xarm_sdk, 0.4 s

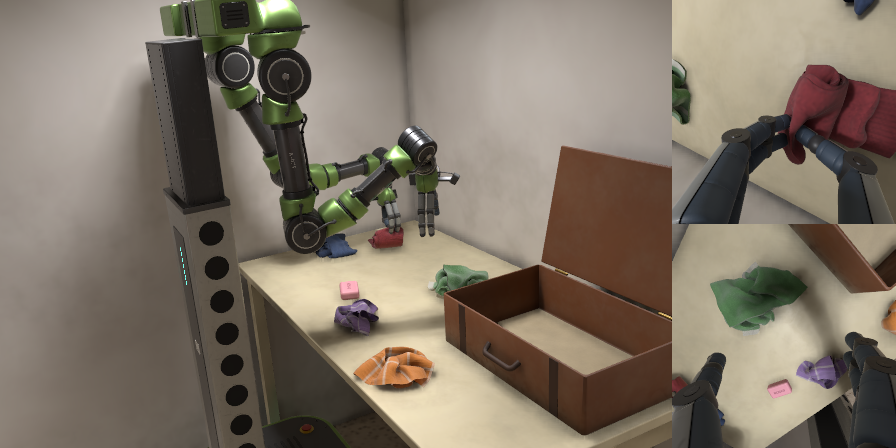R 436 -256 252, 7 0 -100, -67 -74 -5, 126, tips 0 -75 146, 12 74 147, -12 74 147. L 570 206 74, -4 -45 -89, 8 89 -45, 4, tips 0 20 144, 12 0 146, -12 -1 145. Base. Camera -457 -1692 815, 38 87 -31, 90 -42 -9
right.set_servo_cartesian([436.2, -256.2, 252.0, -177.2, -2.7, -42.6])
right.set_gripper_position(850)
right.move_thumb(0.0, -74.7, 145.6)
right.move_index(11.5, 73.6, 146.5)
right.move_middle(-11.5, 74.0, 147.0)
left.set_servo_cartesian([570.5, 205.6, 73.9, -153.4, 0.0, 174.8])
left.set_gripper_position(26)
left.move_thumb(0.0, 20.3, 143.6)
left.move_index(11.5, -0.1, 146.0)
left.move_middle(-11.5, -1.2, 145.3)
base.move(0.0, 0.0, 0.0)

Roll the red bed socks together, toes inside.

right.set_servo_cartesian([436.4, -256.3, 251.8, -177.2, -2.7, -42.6])
right.move_thumb(0.0, -74.9, 145.3)
right.move_index(11.5, 72.9, 147.2)
right.move_middle(-11.5, 74.4, 146.8)
left.set_servo_cartesian([570.5, 212.9, 83.7, -138.5, -0.1, 178.2])
left.set_gripper_position(0)
left.move_thumb(0.0, 12.9, 141.6)
left.move_index(11.5, 7.6, 141.5)
left.move_middle(-11.5, 5.2, 142.0)
base.move(0.2, 0.1, 0.0)
